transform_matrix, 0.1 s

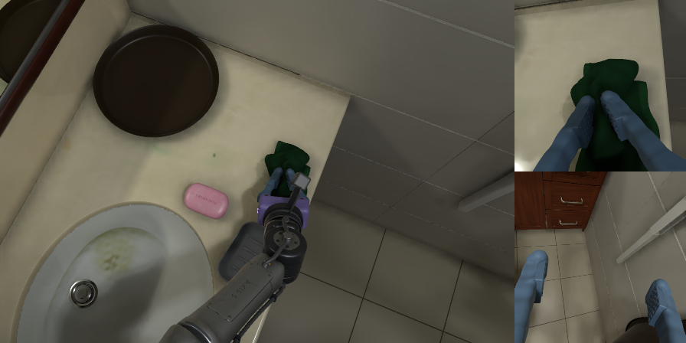R 395 -71 151, 37 65 -66, 91 -39 12, 100. L 466 548 37, 77 24 -60, 29 -96 0, 5. Camera 189 517 933, 29 9 -95, 38 -93 3
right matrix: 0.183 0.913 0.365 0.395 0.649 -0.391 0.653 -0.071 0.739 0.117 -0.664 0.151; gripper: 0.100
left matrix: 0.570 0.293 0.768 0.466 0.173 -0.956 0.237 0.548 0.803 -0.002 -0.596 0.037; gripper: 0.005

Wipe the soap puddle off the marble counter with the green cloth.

right matrix: 0.183 0.913 0.365 0.395 0.648 -0.391 0.653 -0.071 0.739 0.117 -0.663 0.151
left matrix: 0.570 0.295 0.767 0.461 0.174 -0.955 0.239 0.553 0.803 -0.003 -0.595 0.083; gripper: 0.000
